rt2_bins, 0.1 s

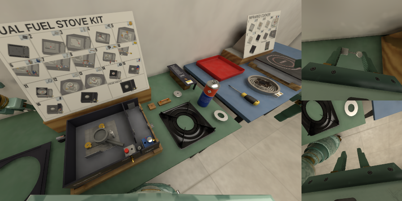R 335 -426 257, 0 -1 -100, 34 -94 1, 32. L 500 678 61, 39 7 -92, 12 -99 -2, 59. Base. Head 0 50. Camera 154 0 544, 64 0 -77, 0 -100 0

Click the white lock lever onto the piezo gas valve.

0 128 128 128 128 128 128 181 112 125 139 132 133 110 141 128 128 128 128 128
